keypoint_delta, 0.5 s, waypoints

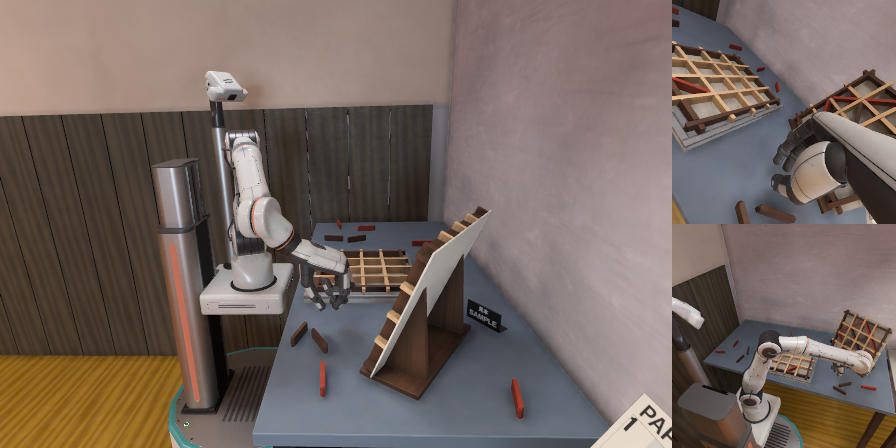R -32 467 854, 7 100 4, 95 -8 31, 13, tips 21 49 177, 34 84 178, 9 83 178, -14 57 94, -31 56 84. Base. Camera 554, -1 29 96, 100 3 0

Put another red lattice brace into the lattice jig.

R491507318492501502505501484t500500500i500500500m500499500r500500499l501500499
